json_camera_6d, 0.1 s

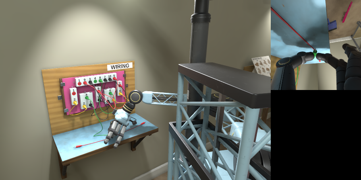R -152 267 1088, -56 82 8, 23 24 -94, 4, tips 0 -17 159, 30 94 176, 0 10 160, -30 94 176. Base. Camera 1342, -1 -96 -29
{"arm": {"position": [-0.152, 0.267, 1.088], "rotation": [0.796, 0.512, 0.324, 0.228, 0.242, -0.943], "gripper": 0.004, "thumb": [0.000, -0.017, 0.159], "index": [0.030, 0.094, 0.176], "middle": [0.000, 0.010, 0.160], "ring": [-0.030, 0.094, 0.176]}, "base": [0.000, 0.000, 0.000]}

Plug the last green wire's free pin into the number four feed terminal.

{"arm": {"position": [-0.120, 0.260, 1.109], "rotation": [0.757, 0.462, 0.462, 0.395, 0.241, -0.887], "gripper": 0.000, "thumb": [0.000, 0.000, 0.147], "index": [0.030, 0.094, 0.176], "middle": [0.000, -0.013, 0.146], "ring": [-0.030, 0.095, 0.176]}, "base": [0.000, 0.000, 0.000]}
